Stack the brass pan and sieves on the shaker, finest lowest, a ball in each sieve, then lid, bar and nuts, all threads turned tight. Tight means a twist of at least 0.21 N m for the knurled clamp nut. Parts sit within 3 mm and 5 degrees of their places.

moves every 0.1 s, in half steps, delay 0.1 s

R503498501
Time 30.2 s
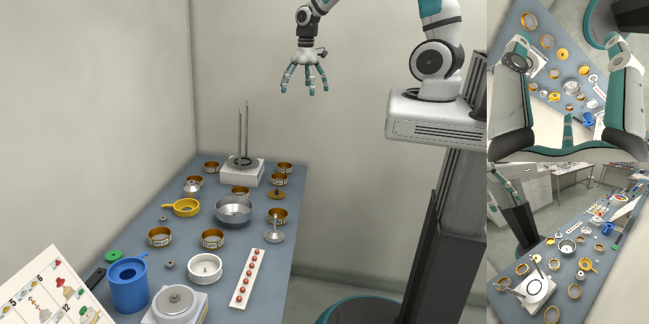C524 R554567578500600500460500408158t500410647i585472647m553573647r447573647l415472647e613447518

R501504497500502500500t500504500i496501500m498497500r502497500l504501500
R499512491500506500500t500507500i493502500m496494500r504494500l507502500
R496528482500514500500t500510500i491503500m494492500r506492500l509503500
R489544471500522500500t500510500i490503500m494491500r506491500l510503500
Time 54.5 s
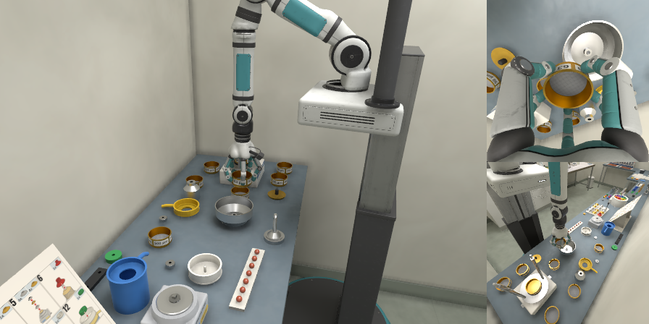C524 R498646547499600500403499525074t500455646i543486646m527537646r474536646l458486646e507482543

R550494601i484503496r510488496
R548494602
R548494602
R548494602
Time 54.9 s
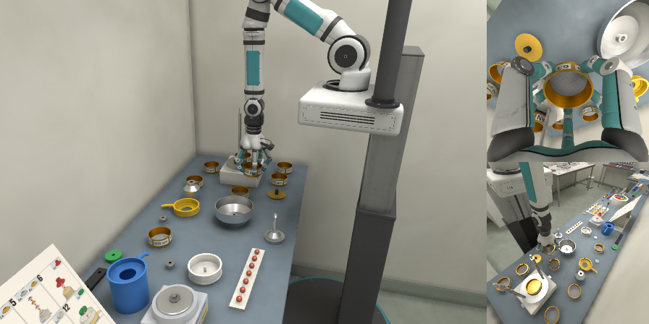C524 R509646568499600500403499525074t500455647i543486646m527537646r474536646l458486646e514482563

R547492600
R543492598
R540494593
R538494589t500511497i485504496r509488496l515503496
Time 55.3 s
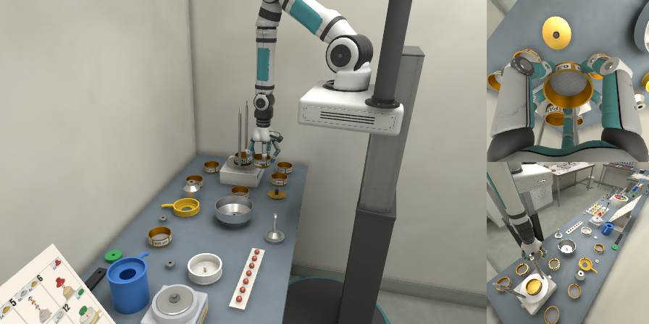C524 R521646591500600501403499525074t500455647i543486646m527536646r474536646l458486646e529482583

R538494589
R530494587
R518496583
R493498570
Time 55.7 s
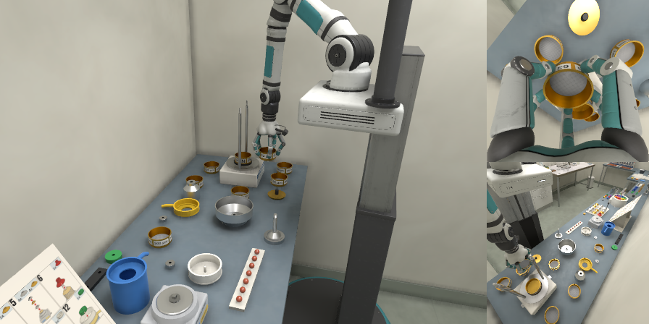C524 R527645610499600500403499525074t500455646i543486646m527536646r474536646l458486646e539483592

R463500555
R439500542
R423500531
R416500520
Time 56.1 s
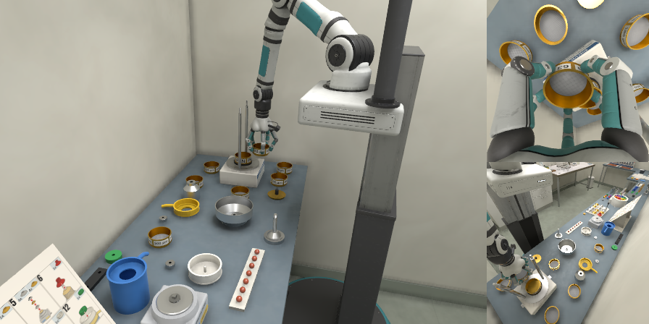C524 R517645619500600500403500525074t500455646i543486646m527536646r474536646l458486646e537486593

R417500518
R432500516
R456498513
R478498506
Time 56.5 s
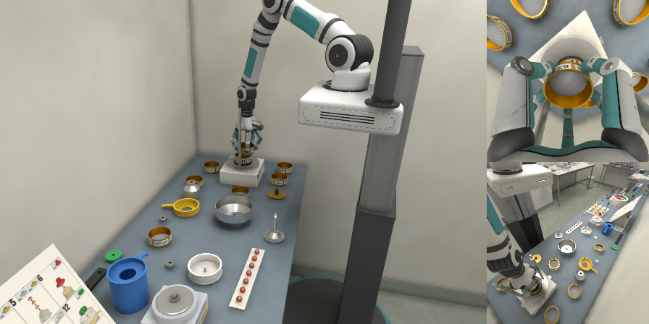C524 R500646623500600500403500525074t500455646i543486646m527537646r474536646l458486646e529491590

hold
hold
hold
hold
hold
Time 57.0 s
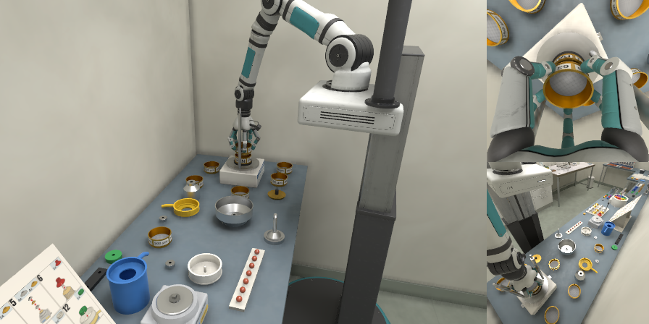C524 R499646624500600500403500525074t500455646i543486646m527537646r474536646l458486646e528491590

hold
R501498497
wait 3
R502504499
R502510499
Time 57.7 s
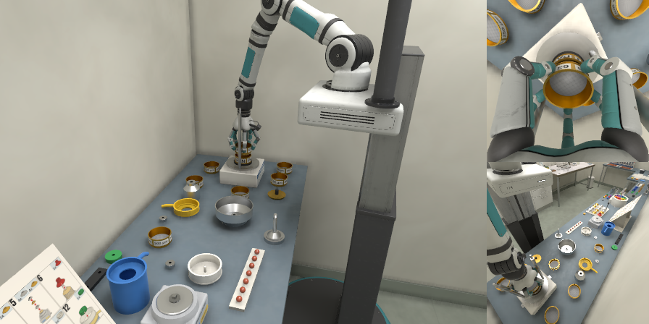C524 R499646624500600500403500525074t500455646i543486646m527537646r474536646l458486646e528491590

R502516499499500498500
R500518500
R499514498
R501508497
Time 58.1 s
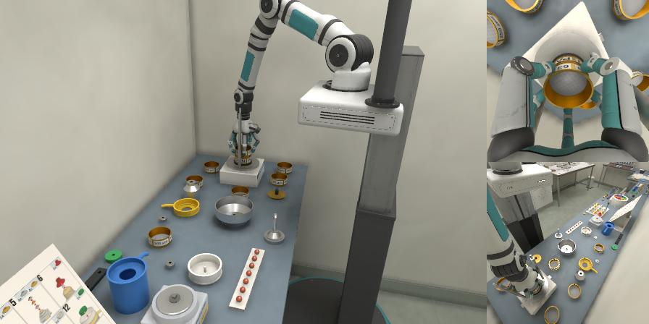C524 R499650624501600500403501525074t500455646i543486646m527537646r474536646l458486646e527495591

Ri484504496r508488497
R502500499
hold
hold
Rt500509497i488503497m494490497r506491497l511502497
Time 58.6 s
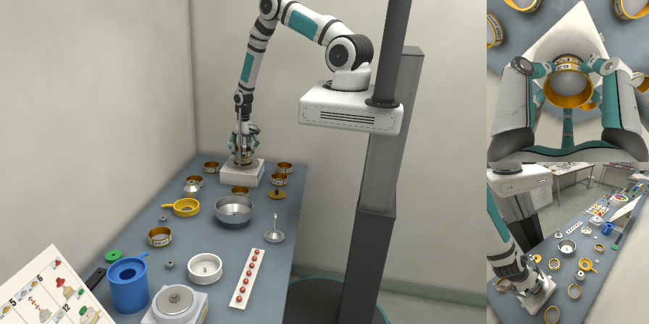C524 R499651623501600500403501525074t500455646i543486646m527537646r474536646l458486646e527496591

R502496499t500503499i496501499m498497499r502497499l504501499
Rt500499500i501500500m500501500r500501500l499500500
Rr500501500
Rt500499500m500501500r500501500
Rt500499500i501500500m501500500r499501500l499500500
R502492499t500497500i503499500m502502500r498502500l497499500
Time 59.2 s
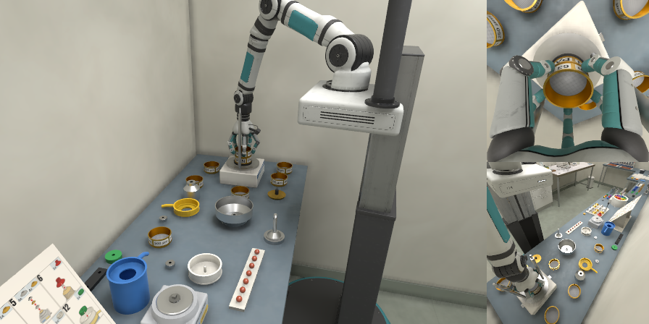C524 R499651623501600500403501525078t500453647i545485646m528538646r473538647l456485646e527495591

R502482499t500495500i505498500m504505500r496505500l494498500
R502470499m503504500r497504500
R503464498i502499500
R502468499
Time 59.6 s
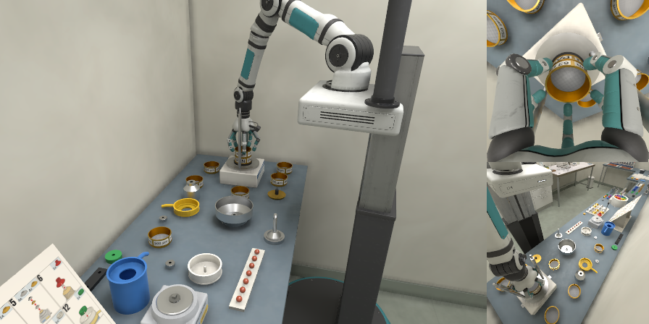C524 R499646623500600500403500525087t500448646i549484646m531542646r470541647l452484646e528493590

R502478499
R502490499
hold
hold
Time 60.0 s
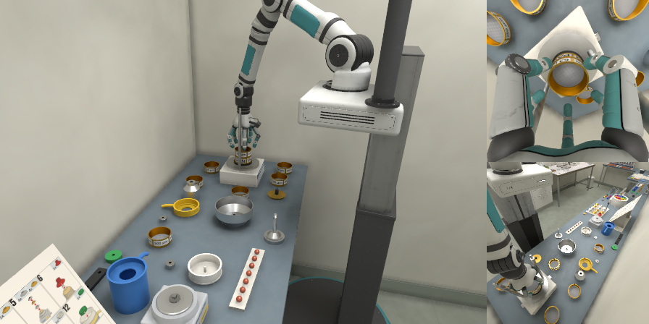C524 R499643623500600500403501525088t500448646i550484646m531542646r470542647l451484646e529489589

hold
R502498499501500502500
hold
hold
R502498499
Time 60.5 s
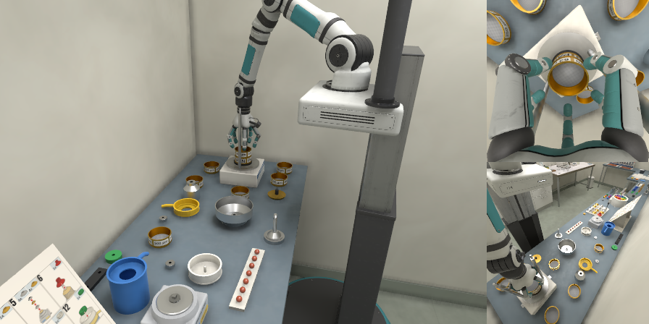C524 R499643623500600500403500525088t500448646i550484646m531542646r470542647l451484646e529489589

Rt500502500i499501500m499499500r501499500l501501500
R508494498t500505500i495502500m497496500r503496500l505502500
R514492496t500508500i492503500m495493500r505493500l508503500
R522492494t500511500i489503500m493491500r506491500l510504500
R530496491t500511500i489503500m493491500r507490500l511504500
R547498488t500512500i489503500m493491500r507490500l511504500
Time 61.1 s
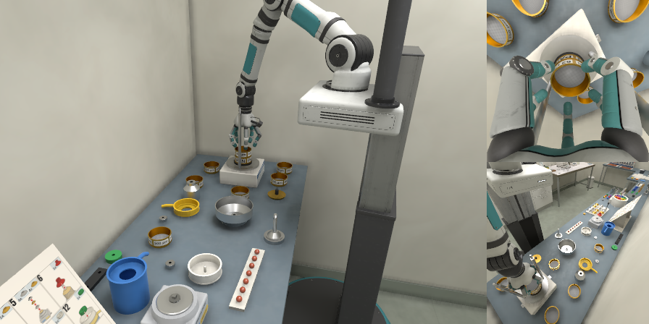C524 R501642623500600500403500525074t500455647i543486646m527537646r474536647l457486646e530487589

R566498481t500511500i489504500m493491500r507490500l511503500
R583498478t500505500r504494500
R588498472t500504498i495502498m497495498r504495498l505501498
R580500463t500501500i499500500m500499500r501499500l501500500
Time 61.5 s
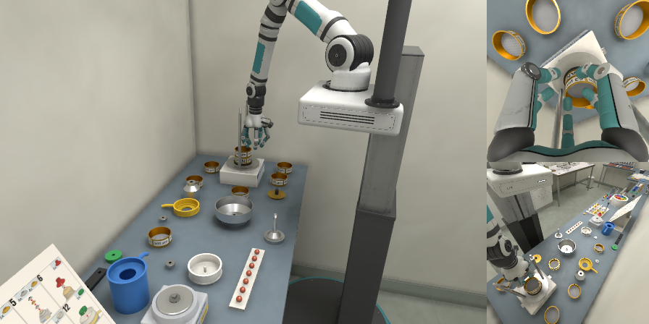C524 R514642619500600500403500525048t500469647i531490647m519527646r481526647l469490647e536483590

R568502449499498498500t500503500i497501500m499498500r502498500l503501500
R542502435t500500501i499500500m499499500r501499500l501501500
R521504419500496500500t500505498i491503497m495493497r505493497l508503497
R500504408500494500500t500502500i499500500m499499500r501499500l501500500
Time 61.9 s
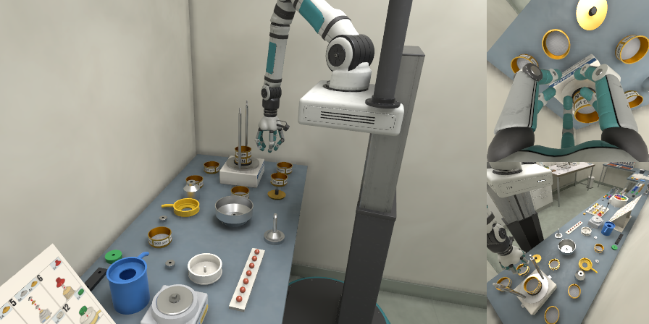C524 R529642607500600500403500524043t500470646i528491646m518524646r483523646l472491646e539480590

R489504401500494500500i499500500m499499500r501499500l501500500
R484506397500494500500t500504499i496501499m497496499r503496499l505501499
R484506393500494500500t500499501i501500501m500501501r499501501l499500501
R485506390500494500500t500502499i497501499m498498499r502497499l503501499
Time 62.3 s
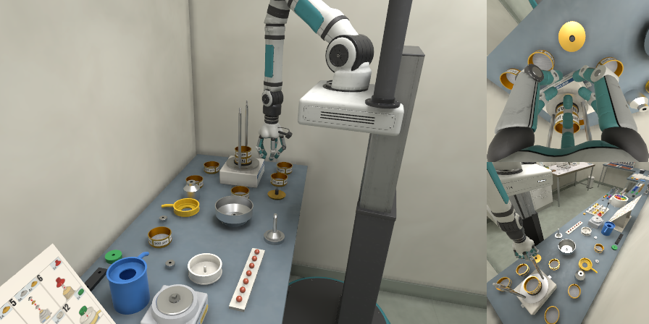C524 R526644585500600500402500519034t500474645i524492645m515520645r486520645l476492645e528480580

R483506388498494501500t500498502i503499502m502503502r497503502l497499502
R484506390498494501500
R483506391498494501500t500498501r498503501
R484506390498494501500
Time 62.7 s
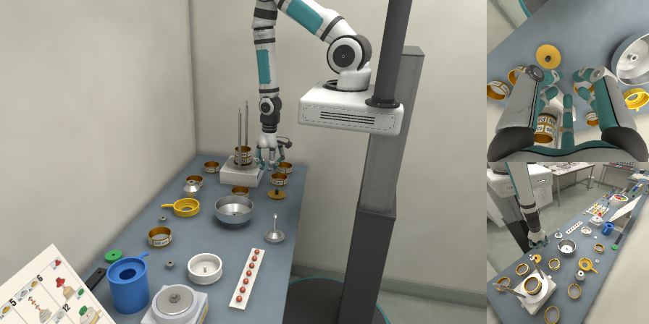C524 R523645564500600501401500516037t500473647i525492646m516522646r484521646l475492646e517481567

R484506390498494501500
R484506393498494501500
R484508393498494501500
R483508391498494501500
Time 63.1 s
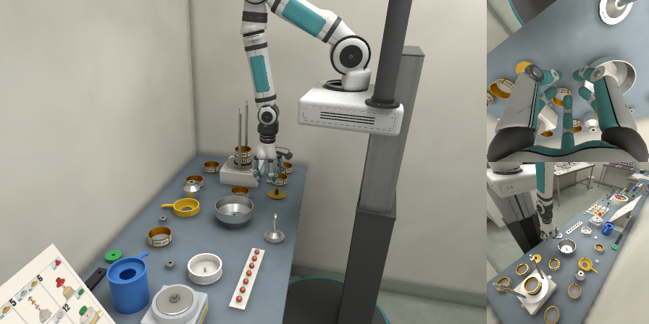C524 R518647538500600501401500511040t500472647i526492647m516523647r484522646l474491647e505484535

R481506392498494501500
R482506394497494499500
R483506395497494499500
R485508402498494501500
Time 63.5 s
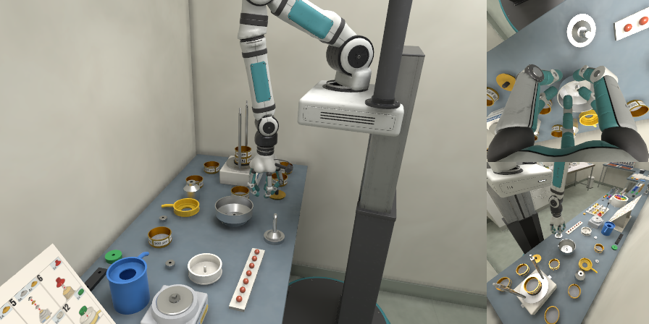C524 R515649514500600501400500506040t500472647i526492647m516523647r484523646l474491647e507485509

R483510407498494501500
R484516412
R485524413498496501500
R488538418498494501500
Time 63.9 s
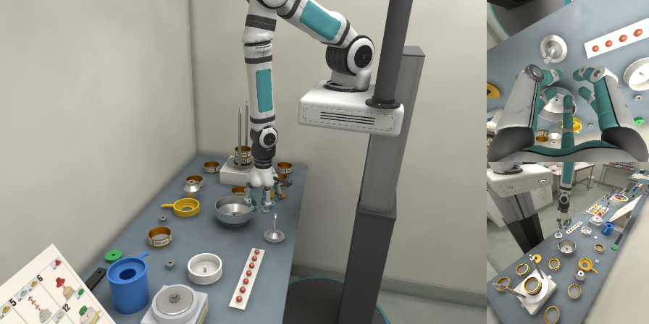C524 R511651496500600500400500503040t500472647i526492647m516523647r484523646l474491647e511487496

R490550426
R493562446500498500500
R494566466500498500500
R498554485
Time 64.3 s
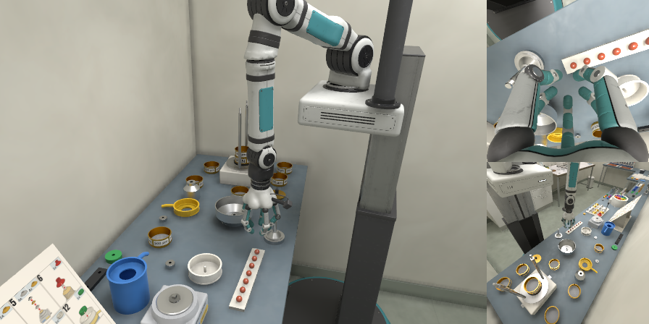C524 R509662480500600501400500500040t500472647i526492647m516523647r484523646l474491647e513498483

R500534496
R501514502
R501502502
hold
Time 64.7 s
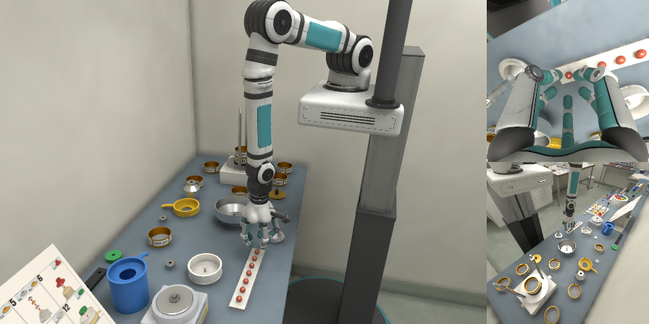C524 R508671478500600501400500500040t500472647i526492647m516523647r484523646l474491647e511506480

hold
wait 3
R502498503
hold
hold
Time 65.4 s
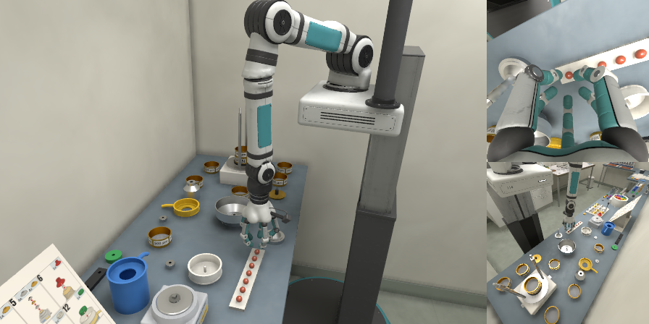C524 R508671478500600500400500499040t500472647i526492647m516523647r484523646l474491647e511506480

hold
R501508502t500504500i496501500m498497500r502497500l503501500
R500518500t500506500i495502500m497496500r503496500l505502500
R500532500m497496500
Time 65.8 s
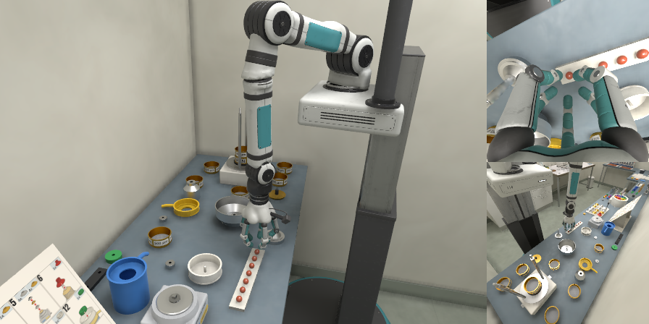C524 R508673478500600500400500500035t500475647i524492647m515521647r485521647l476492647e511508480

R500540500t500506500i495502500m497496500r503496500l505502500
R500534500t500505500i495502500m497496500r503496500l505502500
R502522499498500501500t500505500i495502500m497496500r503496500l505502500
R502510499t500506500i494502500m497495500r503496500l505502500
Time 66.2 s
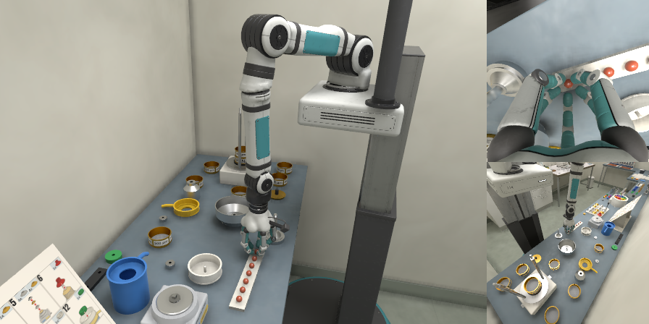C524 R508679478500600500400500499025t500481647i519494647m512517647r488517647l480494647e510514479

Rt500506500i494502500m497495500r503496500l506502500
Rt500506500i494502500m497495500r503496500l506502500
Rt500500499i499500499m497495499r503495499l506502499
Rm499499499r503495500l502500499
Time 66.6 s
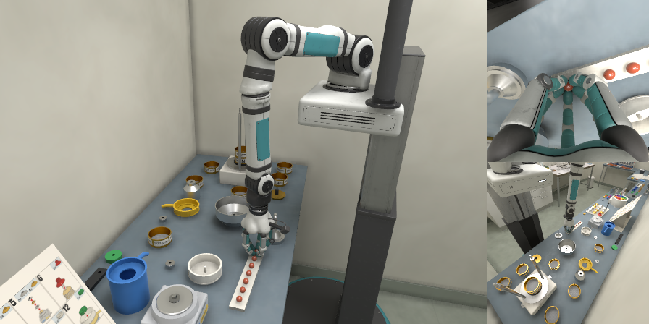C524 R508680478500600500400500499015t500485648i515496648m509513648r491513647l486496648e509516479

Rt500505498i494501497m497496498r502497498l504501498
Rt500508497i491503496m496495496r503496497l507502496
Rt500507498m496495497r503497497l506503497
Ri492502497l506502497
